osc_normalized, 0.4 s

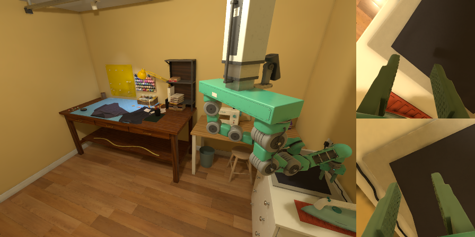R 538 -332 111, 0 0 -100, -59 81 0, 44. L 390 -168 101, 0 0 -100, 96 -27 0, 44. Base. Camera -645 -675 958, 34 84 -42, 92 -38 -3

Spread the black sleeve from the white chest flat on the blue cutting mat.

[0.020, -0.024, -0.196, 0.003, -0.002, 0.158, 0.15, -0.011, -0.077, -0.160, -0.006, 0.000, -0.450, 0.15, 0.000, 0.000, 0.000]
